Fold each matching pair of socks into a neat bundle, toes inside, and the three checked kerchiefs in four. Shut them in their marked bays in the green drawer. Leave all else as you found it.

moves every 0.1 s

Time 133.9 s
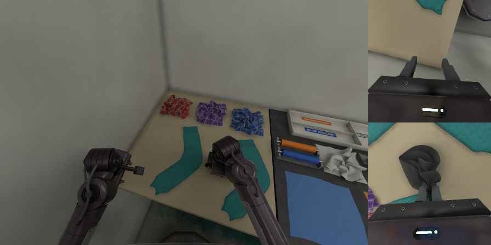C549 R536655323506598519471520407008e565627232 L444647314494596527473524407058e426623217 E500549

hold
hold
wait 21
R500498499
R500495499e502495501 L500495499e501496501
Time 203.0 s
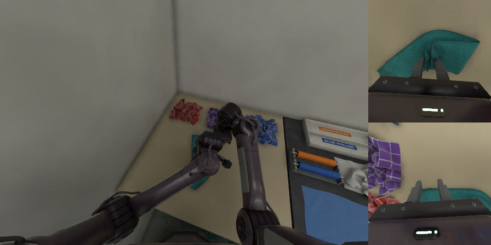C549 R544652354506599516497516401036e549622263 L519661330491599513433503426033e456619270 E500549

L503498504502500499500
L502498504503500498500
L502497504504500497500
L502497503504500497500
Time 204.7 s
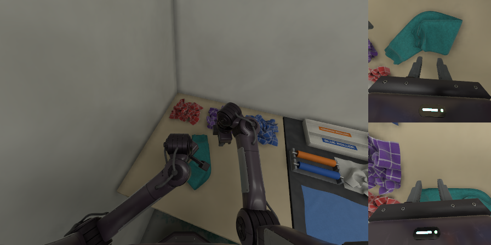C549 R544652355506599516497516401036e549622264 L502649326514596525435528429034e438625256 E500549

L463494484498501496500
L463494484498500496500
L466495485499500497500
L479497490
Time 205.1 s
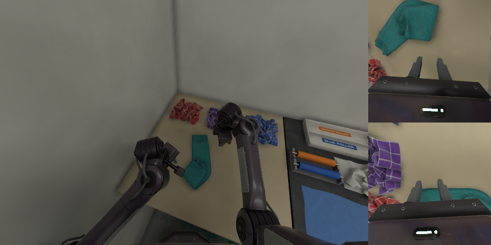C549 R544652355506599516497516401036e549622264 L487646320520595523436531429034e432626243 E500549

hold
L500500500
hold
hold
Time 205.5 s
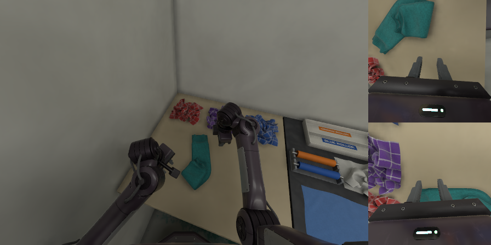C549 R544652355506599516497516401036e549622264 L485646319520595523436530429034e431626242 E500549

hold
L500499498
hold
hold
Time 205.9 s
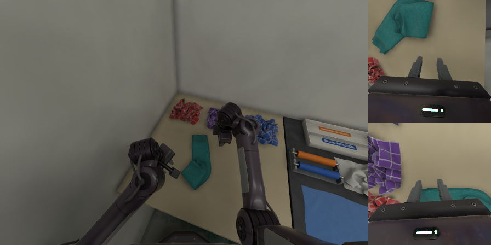C549 R544652355506599516497516401036e549622264 L485646319520595523436530429034e430626242 E500549

R488503507498501501507
R475507515496501502500
R470509518496501502500
R470509518496500503500
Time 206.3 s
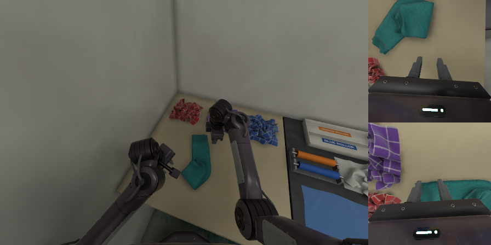C549 R536655360504599511496511401039e549618271 L485646319520595523436530429034e430626242 E500549

R471508517495500503500
R472507516495501503500 L501499498
R479509511495501502500
R487511507494500501500
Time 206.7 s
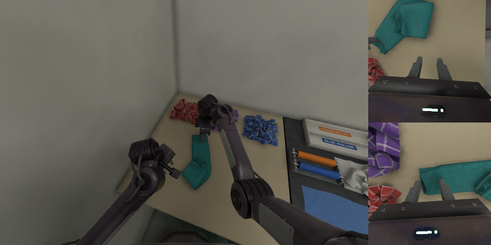C549 R524659367500600503495503400043e547611281 L485646318520595523436530429034e430626242 E500549

R491511505493500501500
R493510504494500501500
R496506502497500500500
hold
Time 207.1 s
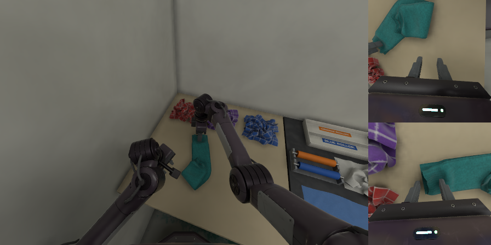C549 R521664369500600494495494400043e546605288 L485646318520595523436530429034e430626242 E500549

hold
hold
hold
hold
R500502498
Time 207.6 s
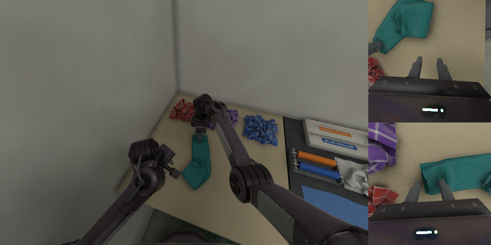C549 R521664369500600494495494400043e546605288 L485646318520595523436530429034e430626242 E500549

R500505498
R501507499
R501506499
hold
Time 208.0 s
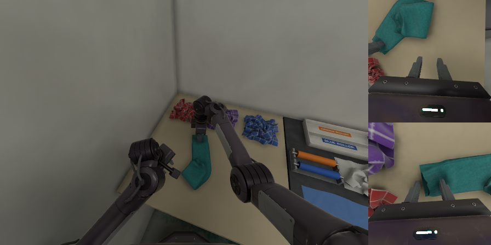C549 R521666369500600494495494400044e546605288 L485646319520595523436530429034e430626242 E500549

hold
R501502499
hold
R501502498500500500497
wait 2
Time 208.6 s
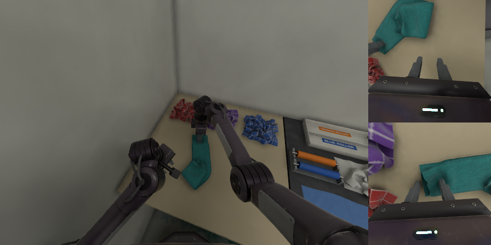C549 R521666370500600494495494400044e546604289 L485646319520595523436530429034e431626242 E500549

hold
hold
R500502499500500500497
hold
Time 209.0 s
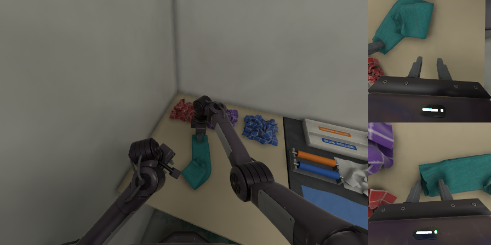C549 R521666370500600493494493400039e546604289 L485646319520595523436530429034e431626242 E500549

R501502500501500500497
hold
R501502499501500500497
hold
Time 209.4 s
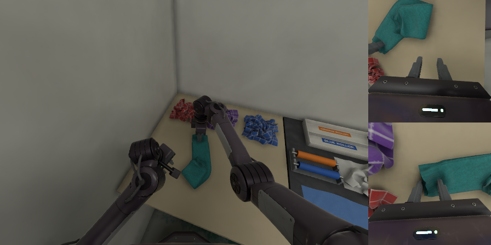C549 R521666370500600494494494400034e546604289 L485646319520595523436530429034e431626242 E500549

R500502499501500500497
hold
R501502499500500500497
hold
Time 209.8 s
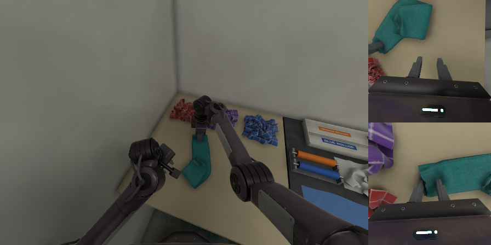C549 R521666370500600493494493400030e546604289 L485646319520595523436530429034e431626242 E500549

R500502499501500500497
hold
R501502499501499500497
hold
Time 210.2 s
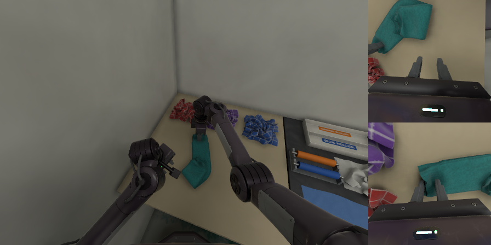C549 R521666370500600494495494400025e546605289 L485646319520595523436530429034e431626242 E500549

R501503499500500500497
hold
R501502499500500500497
hold
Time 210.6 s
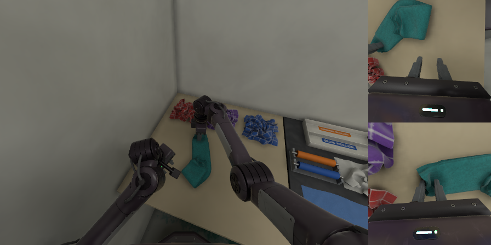C549 R521666370500600493495493400021e546604289 L485646319520595523436530429034e431626242 E500549

R500502499501500500497
hold
R501503499501500500497
hold
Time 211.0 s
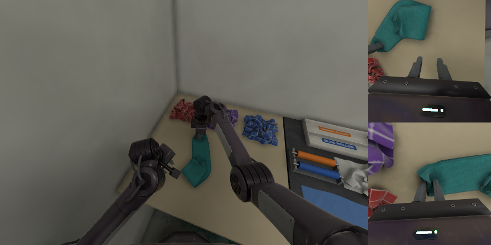C549 R521666370500600494495494400016e546605289 L485646319520595523436530429034e431626242 E500549

R501503499500500500497
hold
R500503500500500500497
hold
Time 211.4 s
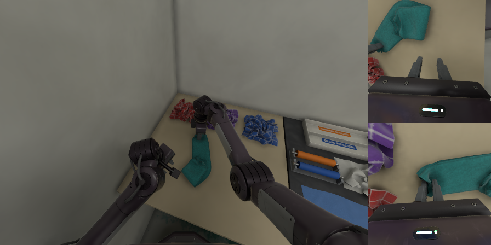C549 R521666370500600493495493400012e546604289 L485646319520595523436530429034e431626242 E500549

R501503499501500500497
hold
hold
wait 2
R500493496504500500497
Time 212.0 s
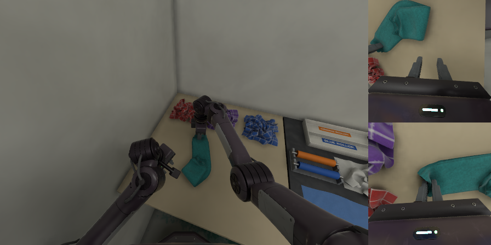C549 R521666370500600494495494400010e546604289 L485646319520595523436530429034e431626242 E500549

R500483492507501499506
R500477489509501499497
R500475489509501499500
R499479488507502499500
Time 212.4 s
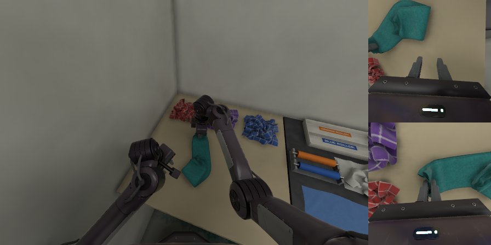C549 R521658366501600506493506400007e546612279 L485646318520595523436530429034e430626242 E500549

R499483487506502499506
R499486486506502499506 L500500500
R499487486506502500500
R499486486506502500500
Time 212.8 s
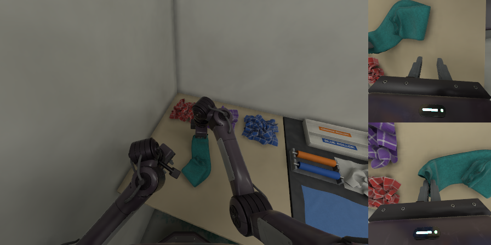C549 R520651360502599516490516402005e545618271 L485646319520595523436530429034e431626242 E500549

R499487488505502499500
R499492492503501499500
R500497497
hold
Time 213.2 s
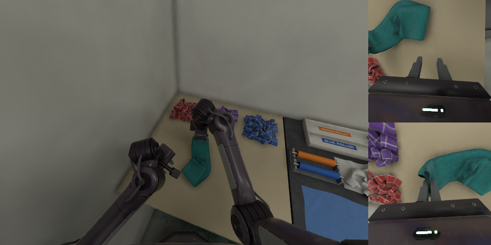C549 R520647357504598521489521403005e546620268 L485646319520595523436530429034e431626242 E500549

hold
hold
hold
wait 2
Re507502499
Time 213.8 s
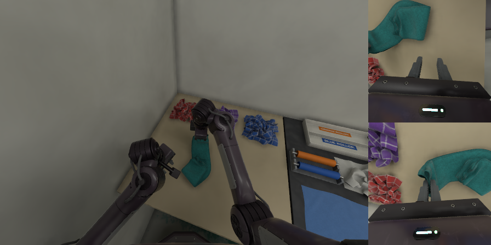C549 R520647357504598520489521403005e546620268 L485646319520595523436530429034e431626242 E500549

hold
R500499497501501500500e508502497
R499497489502502500500e508505491
R498495479503503500500
